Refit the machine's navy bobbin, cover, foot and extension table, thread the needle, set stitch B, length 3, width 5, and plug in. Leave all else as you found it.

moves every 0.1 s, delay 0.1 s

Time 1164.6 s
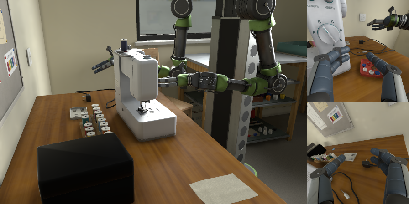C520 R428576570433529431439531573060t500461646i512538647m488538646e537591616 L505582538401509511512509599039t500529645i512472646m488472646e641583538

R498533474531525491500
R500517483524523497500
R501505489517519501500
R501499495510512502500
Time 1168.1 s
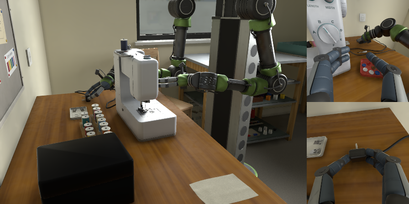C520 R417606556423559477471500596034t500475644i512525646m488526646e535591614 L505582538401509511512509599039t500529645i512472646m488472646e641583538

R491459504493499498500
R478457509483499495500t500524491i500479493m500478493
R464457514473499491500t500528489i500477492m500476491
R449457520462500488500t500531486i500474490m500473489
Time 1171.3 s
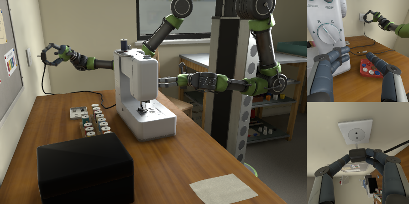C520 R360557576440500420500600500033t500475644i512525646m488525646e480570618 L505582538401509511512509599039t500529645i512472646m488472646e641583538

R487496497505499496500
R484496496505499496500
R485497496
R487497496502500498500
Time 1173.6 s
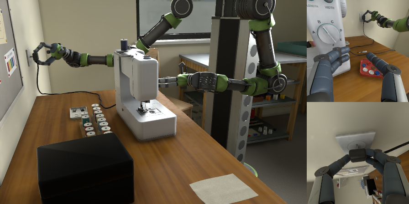C520 R351557574441508419506600506033t500475644i512525646m488525646e471562618 L505582538401509511512509599039t500529645i512472646m488472646e641583538

hold
R499497498
R497497498
R495497497
R494497497
R493497496t500529488i500473489m500472488
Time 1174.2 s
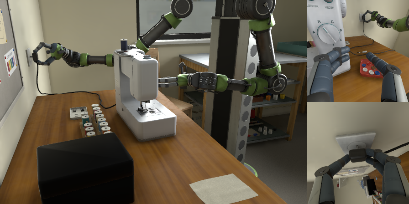C520 R350557574441508419506600506033t500475644i512525646m488526646e470561618 L505582538401509511512509599039t500529645i512472646m488472646e641583538

R493497496
R493497496
R493497496
R492497495
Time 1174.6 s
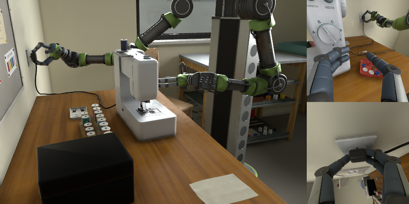C520 R349557574442508419506600506033t500475644i512525646m488525645e468559618 L505582538401509511512509599039t500529645i512472646m488472646e641583538

R490497495t500531485i500475490m500475491
R489497495 L500500500
R488497494
R488498494
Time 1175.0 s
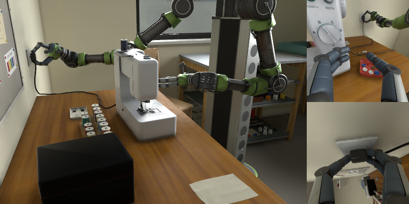C520 R348557573442508419506600506033t500476643i512527646m488527645e466556617 L506582538401509511512509599039t500529645i512472646m488472646e641583538

R488498495
hold
hold
R488499495
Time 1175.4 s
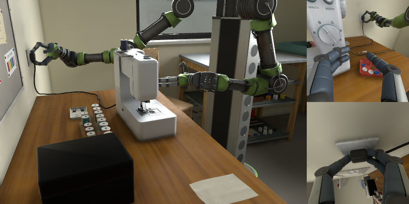C520 R347557573442509419507600506033t500477642i512528644m488528645e464554617 L506582538401508511512509599039t500529645i512472646m488472646e641583538

R497503499500500500500
hold
hold
hold
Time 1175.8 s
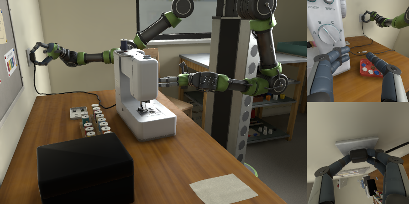C520 R347557573442509419507600506033t500477642i512528645m488528645e465555617 L506582538401508511512509599039t500529645i512472646m488472646e641583538

hold
hold
R497503499t500521492i500481495m500480494
R499503499t500506498i500494499m500494499
Rt500499500i500501500m500501500
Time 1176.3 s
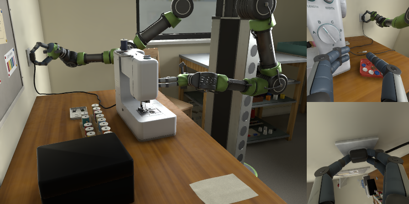C520 R347557573443509419507600506033t500477642i512527645m488528645e465555617 L506582538401509511512509599039t500529645i512472646m488472646e641583538

Rt500499500i500502500m500502500
Rt500498500i500504500m500504500
R500501500t500496501i500506501m500506501
R504500506t500492502i500509502m500509501
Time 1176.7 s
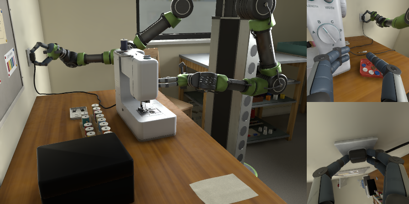C520 R347557573442509419507600506038t500473642i512528644m488528645e465556617 L505582538401509511512509599039t500529645i512472646m488472646e641583538

R509499513t500491503i500511503m500510502
R515498519i500510502m500510502
R520496522t500497501i500502501m500508501
R527493522i500498500m500499500
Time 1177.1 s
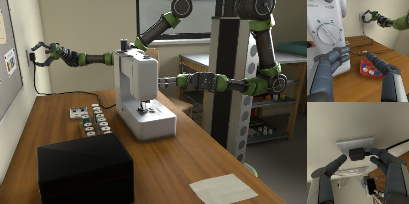C520 R348557576442509419507600506056t500464645i512538647m488537647e468559619 L505582538401509511512509599039t500529645i512472646m488472646e641583538

R534491520
R542489520
R547487520
R544487517m500499500
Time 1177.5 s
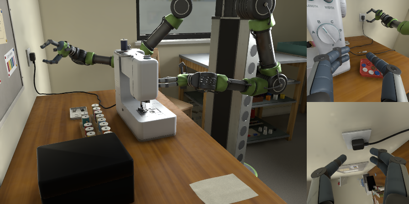C520 R359555583442509419507600507056t500464645i512537647m488537647e477568621 L505582538401509511512509599039t500529645i512472646m488472646e641583538

R537489514
R524492509
hold
R506497502
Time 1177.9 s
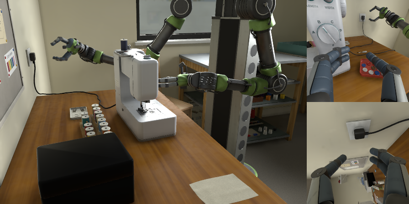C520 R370552587442509419507600506056t500464645i512536647m488536647e488576622 L505582538401509511512509599039t500529645i512472646m488472646e641583538

hold
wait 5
R501499500
hold
R501499501
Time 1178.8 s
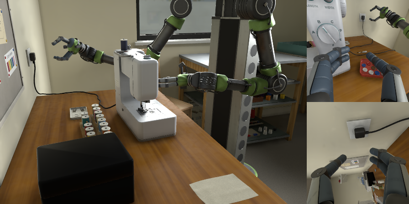C520 R370552588442509419507600506056t500464645i512536647m488536647e489577623 L505582538401509511512509599039t500529645i512472646m488472646e641583538

hold
hold
hold
hold
hold
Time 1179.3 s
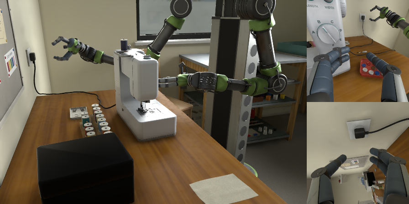C520 R370552588442509419507600506056t500464645i512536647m488536647e489576623 L505582538401509511512509599039t500529645i512472646m488472646e641583538

hold
hold
hold
hold
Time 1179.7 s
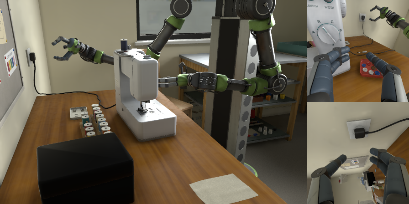C520 R370552588442509419507600506056t500464645i512536647m488536647e489576623 L505582538401509511512509599039t500529645i512472646m488472646e641583538

hold
hold
hold
hold
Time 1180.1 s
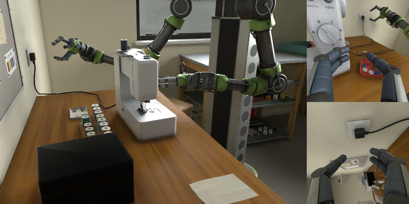C520 R370552588442509419507600506056t500464645i512536647m488536647e489576623 L505582538401509511512509599039t500529645i512472646m488472646e641583538

done
